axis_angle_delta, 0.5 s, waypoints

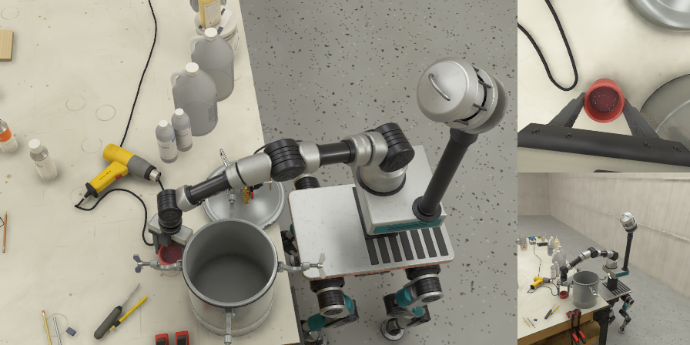R 704 129 923, 8 11 -99, -83 56 0, 84. Camera 589 1020 2845, -9 -51 -85, -99 14 2

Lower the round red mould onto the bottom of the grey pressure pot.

position: -1.6 -0.4 18.7; rotation: 0.01 -0.01 -1.00 8.4; gripper: 8.3
